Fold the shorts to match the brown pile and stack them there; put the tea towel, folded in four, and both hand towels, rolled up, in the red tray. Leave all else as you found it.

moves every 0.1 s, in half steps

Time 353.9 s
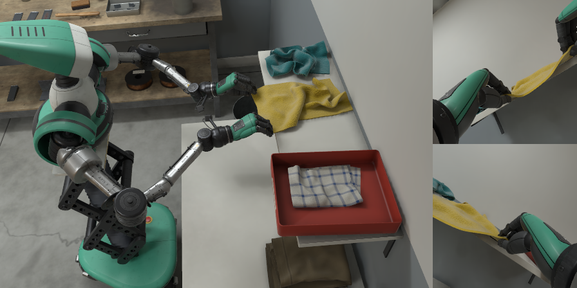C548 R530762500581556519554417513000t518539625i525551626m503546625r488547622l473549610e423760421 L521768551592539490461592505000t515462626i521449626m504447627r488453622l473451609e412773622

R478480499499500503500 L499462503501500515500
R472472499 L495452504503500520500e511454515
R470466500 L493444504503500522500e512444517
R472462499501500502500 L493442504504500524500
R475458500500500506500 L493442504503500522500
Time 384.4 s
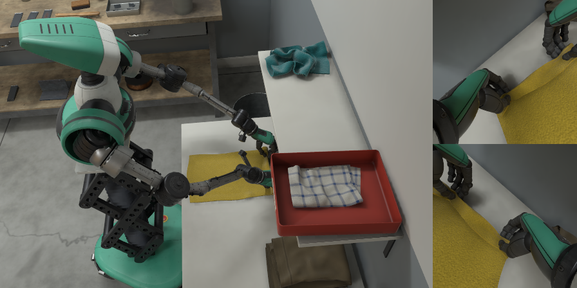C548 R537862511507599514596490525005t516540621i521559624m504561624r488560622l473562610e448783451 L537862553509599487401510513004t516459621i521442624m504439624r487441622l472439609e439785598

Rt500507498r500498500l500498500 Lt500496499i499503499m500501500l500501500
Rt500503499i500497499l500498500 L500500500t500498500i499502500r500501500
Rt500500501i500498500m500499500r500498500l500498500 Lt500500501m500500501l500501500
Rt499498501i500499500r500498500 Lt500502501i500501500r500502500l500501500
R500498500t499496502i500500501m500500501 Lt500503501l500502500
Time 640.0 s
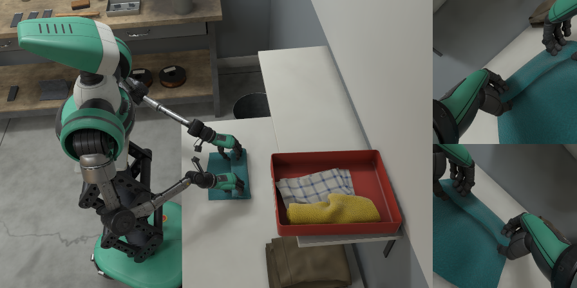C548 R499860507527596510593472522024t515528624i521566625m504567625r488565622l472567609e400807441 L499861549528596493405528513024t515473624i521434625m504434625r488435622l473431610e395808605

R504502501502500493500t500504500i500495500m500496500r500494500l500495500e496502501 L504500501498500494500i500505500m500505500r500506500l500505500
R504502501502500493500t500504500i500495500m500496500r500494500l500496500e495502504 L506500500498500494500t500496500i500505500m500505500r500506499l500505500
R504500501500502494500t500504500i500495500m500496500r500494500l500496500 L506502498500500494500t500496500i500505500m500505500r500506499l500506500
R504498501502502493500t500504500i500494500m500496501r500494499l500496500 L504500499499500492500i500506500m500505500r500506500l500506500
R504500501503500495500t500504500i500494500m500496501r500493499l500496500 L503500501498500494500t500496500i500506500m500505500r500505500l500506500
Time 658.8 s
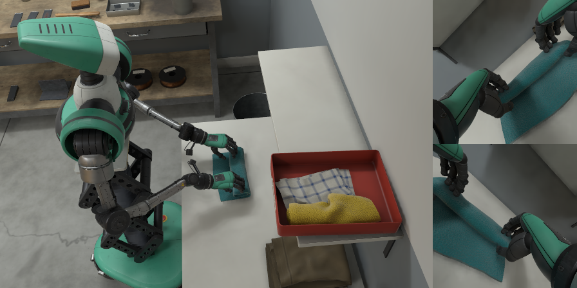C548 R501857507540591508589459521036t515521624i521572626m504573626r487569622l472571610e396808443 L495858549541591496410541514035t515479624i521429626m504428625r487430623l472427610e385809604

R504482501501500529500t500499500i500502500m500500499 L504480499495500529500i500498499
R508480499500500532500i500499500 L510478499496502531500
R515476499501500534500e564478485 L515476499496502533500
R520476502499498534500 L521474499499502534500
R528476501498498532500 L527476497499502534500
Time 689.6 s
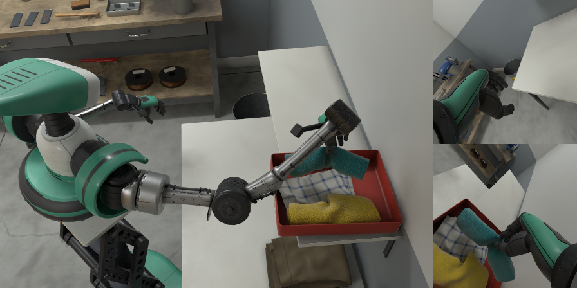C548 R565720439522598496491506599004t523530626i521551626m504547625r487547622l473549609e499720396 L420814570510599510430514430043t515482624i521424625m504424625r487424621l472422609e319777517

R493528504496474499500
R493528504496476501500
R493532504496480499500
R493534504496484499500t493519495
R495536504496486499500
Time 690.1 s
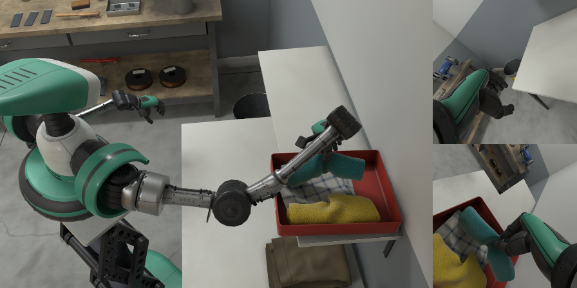C548 R564728440523597496471510595003t524530626i521551626m504547625r487547622l473549609e499723396 L420814570510599510430514430043t515482624i521424625m504424625r487424621l472422609e319777517

R497536503496488499500
R501534504496492499500
R506532504
R514532504496496501500
R520530504
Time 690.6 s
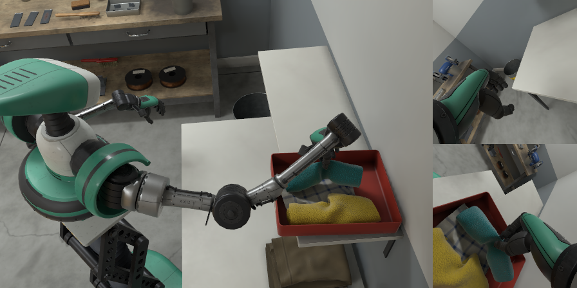C548 R565737440523597495465513593003t525531626i521551626m504547625r487547622l473549609e498726397 L420814570510599510430514430043t515482624i521424625m504424625r487424621l472422609e319777517

R518522504497498499500
R514514504497498499500
R507506502
R502502499
hold
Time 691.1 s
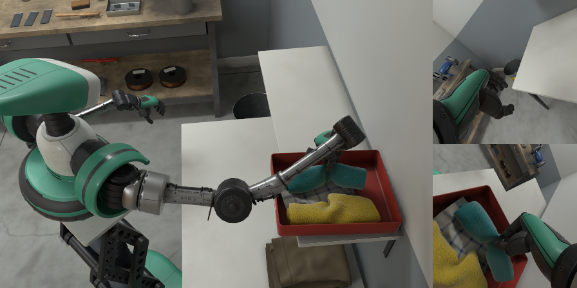C548 R568741441523597493463515592003t525531626i521551626m504546625r487547622l473549609e499725400 L420814570510599510430514430043t515482624i521424625m504424625r487424621l472422609e319777517

hold
hold
hold
hold
R503504501498496501500
R506510500497494499500
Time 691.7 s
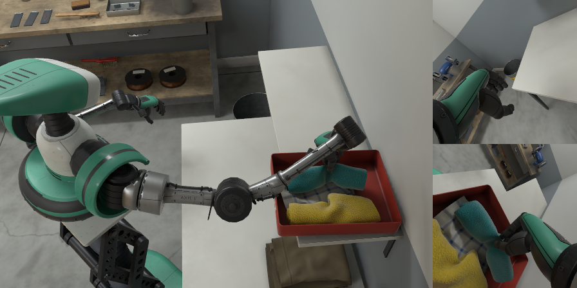C548 R569742441523597493462516591003t525531626i521551626m504546625r487547622l473549609e499724400 L420814570510599510430514430043t515482624i521424625m504424625r487424621l472422609e319777517

R509514501497492499500
R509520501497488499500
R508522504497488499500
R506520506498492501500
R505520509496494501500
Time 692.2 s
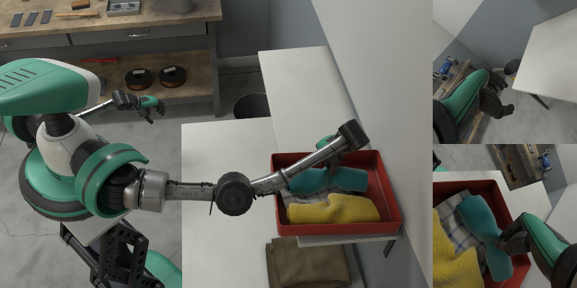C548 R571747442524597493455517587002t525531626i521551626m504546625r487547622l473549609e500723404 L420814570510599510430514430043t515482624i521424625m504424625r487424621l472422609e319777517

R502522512496496501500
R500522513496498499500
R499522511496498499500
R499518509496500501500
R500512506
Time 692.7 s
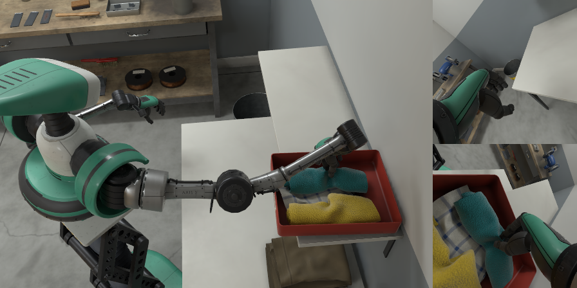C548 R571753445524597490453520586002t525531626i521551626m504546625r487547622l473549609e500724407 L420814570510599510430514430043t515482624i521424625m504424625r487424621l472422609e319777517

R499506503
R500502500
hold
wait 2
R501498497t491511496i500498499m499504500r500506500l498506501
R501496497t490499498i500511501m499518502r499515501l498517501
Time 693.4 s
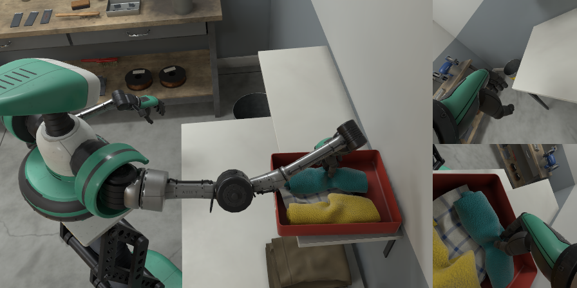C548 R571753445524597490454520586003t525531626i521551626m504547625r487548622l472550610e500724407 L420814570510599510430514430043t515482624i521424625m504424625r487424621l472422609e319777517

R501494497503498501500t490491499i500519501m500520501r500523500l499522500
R501494496505498503500t492489499i500515498m501521500r500517500l501520499
R501492496505500503500t496490500i500517498m501512499r501508499l502511499
R501490497504502501500t499496500i500508499m500507499r501506499l501505499
R501486497504502501500i500504500
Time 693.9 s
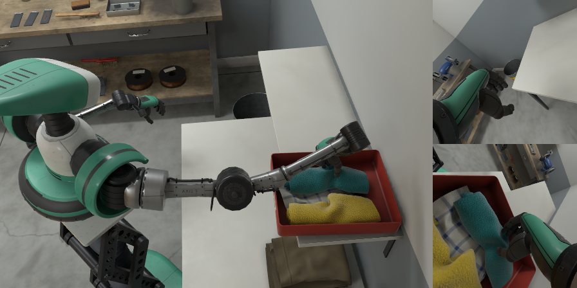C548 R572752445522597493453517587037t514520624i521574625m504572625r487570622l472574609e500723407 L420814570510599510430514430043t515482624i521424625m504424625r487424621l472422609e319777517

R501482497506504500500i500499500
R499476498506504500500r500501500
R501472497506506498500
R501466497506508498500
R501462496506510498500
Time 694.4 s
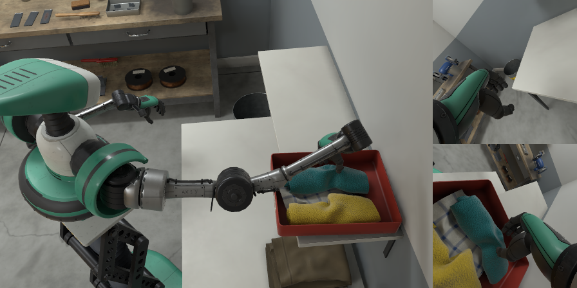C548 R572745444523597498458512590037t515521625i521573625m504573625r488573621l472575609e500721406 L420814570510599510430514430043t515482624i521424625m504424625r487424621l472422609e319777517

R501460496506512498500
R499466496504512501500
R494472496504512501500
R489470493505514503500
R485464492507518502500
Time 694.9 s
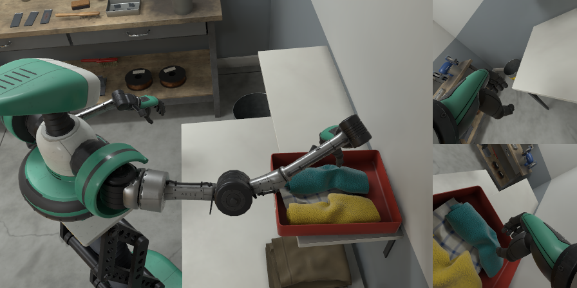C548 R571736443522597499468508595037t515521625i521573625m504573625r488573621l472575609e500721402 L420814570510599510430514430043t515482624i521424625m504424625r487424621l472422609e319777517

R482462491509520501500
R478466493509520501500
R477470493510520503500e490514459
R474472492509520501500e490516459
R472474493509520501500e487520460
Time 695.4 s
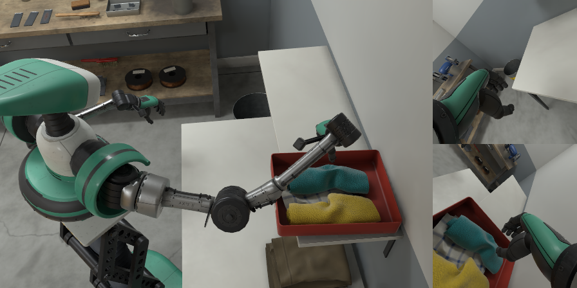C548 R565727441521598503487500599037t515521625i521573625m504573625r488573621l472575609e498726392 L420814570510599510430514430043t515482624i521424625m504424625r487424621l472422609e319777517

R470478493507520502500e486514458
R473484496507516502500e488510464
R480488496504512501500e490510476
R489494499
hold
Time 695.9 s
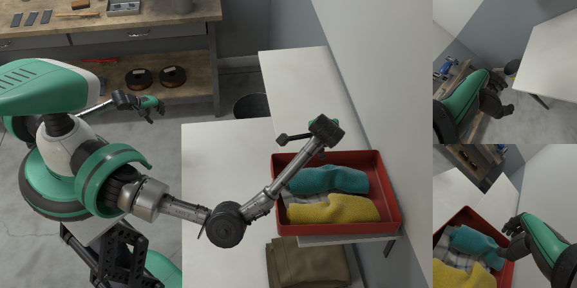C548 R559723439521598505500495600037t515521625i521573625m504573625r488573621l472575609e495729385 L420813570510599510430514430043t515482624i521424625m504424625r487424621l472422609e319777517

hold
R500500500
R498500501t500497500i500503500m500503500r500503500l500503500
R485498505503504501500t500492500i500508500m500508500r500509500l501506500
R468498513504508501500t500487500i500513500m500514500r500514500l500514500
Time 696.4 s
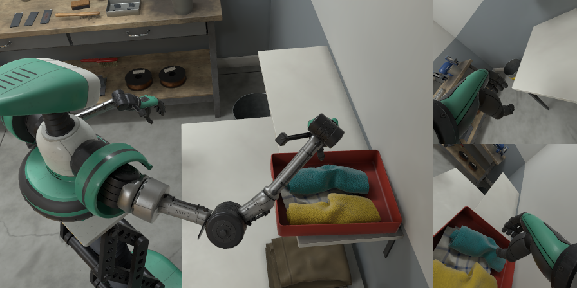C548 R558723440521598505501495600043t515518625i521576625m504576625r488576621l472578609e494729384 L420814570510599510430514430043t515482624i521424625m504424625r487424621l472422609e319777517

R451500523505512503500t500483500i500517500m500517500r500516500l500515499
R436502530508516504500t501482500i500516500m500518500r500517500l500515497
R432502536508518504500t501484500i500517500m500517500r500518500l500513495
R434502537508518504500t501485498m500514500r500511500l500510495
R437504538508518504500t500491498m500509500r500507500l500508496
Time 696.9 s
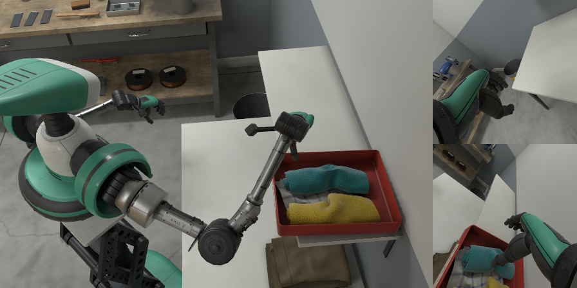C548 R544724447519598507514490598091t515494625i521600626m504600625r488601622l472599605e490735376 L420814570510599510430514430043t515482624i521424625m504424625r487424621l472422609e319777517

R439506539508516504500i500504499r500504500
R441508543507516502500
R443514545509514501500r500502500
R444520546509514501500
R445524548510514503500
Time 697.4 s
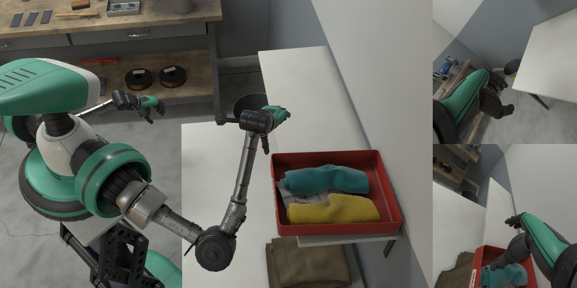C548 R527726458519597512529483594096t515488623i521605625m504606625r488607622l472604602e487743376 L420814570510599510430514430043t515482624i521424625m504424625r487424621l472422609e319777517

R446528548508514504500
R449532549507514502500
R451534548509514501500
R455536547509514501500
R456540544507512502500
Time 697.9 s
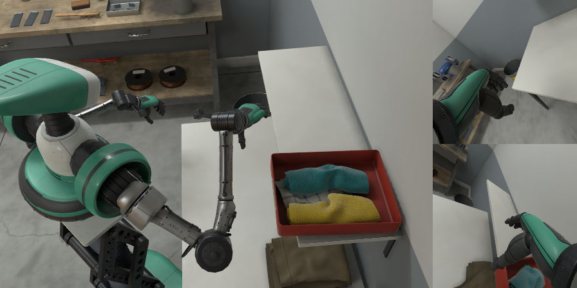C548 R512736472519597517544476587096t515488623i521605625m504606625r488607622l472604602e485748378 L420814570510599510430514430043t515482624i521424625m504424625r487424621l472422609e319777517

R457542542505510503500
R460546539505510503500
R462550538504510501500
R465556539504510501500
R468556536505510503500
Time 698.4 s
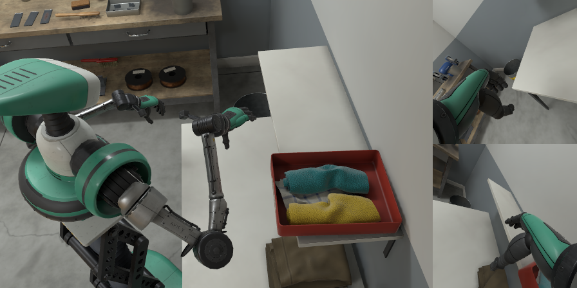C548 R502749483519596519552474581096t515488623i521605625m504606625r488607622l472604602e484754382 L420814570510599510430514430043t515482624i521424625m504424625r487424621l472422609e319777517

R474548528505508503500
R481536519503506501500
R491520510
hold
R500500500
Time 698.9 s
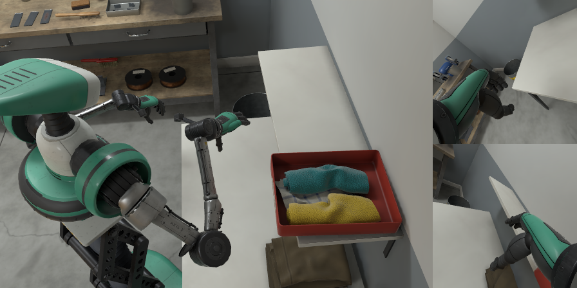C548 R497757488519596520557473578096t515488623i521605625m504606625r488607622l472604602e482759384 L420814570510599510430514430043t515482624i521424625m504424625r487424621l472422609e319777517

hold
hold
hold
hold
hold
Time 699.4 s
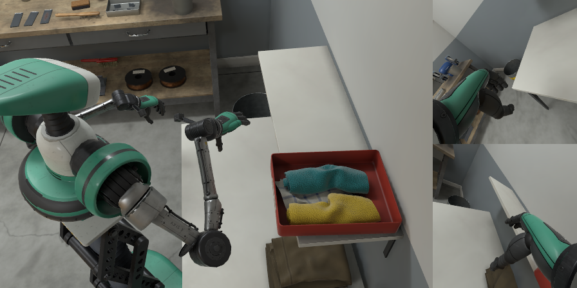C548 R497757488519596520556473578096t515488623i521605625m504606625r488607622l472604602e482759384 L420814570510599510430514430043t515482624i521424625m504424625r487424621l472422609e319777517

hold
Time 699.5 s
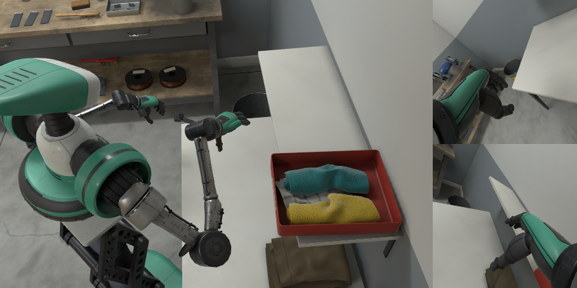C548 R497757488519596520556473578096t515488623i521605625m504606625r488607622l472604602e482759384 L420814570510599510430514430043t515482624i521424625m504424625r487424621l472422609e319777517

hold
hold
hold
hold
hold
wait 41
done
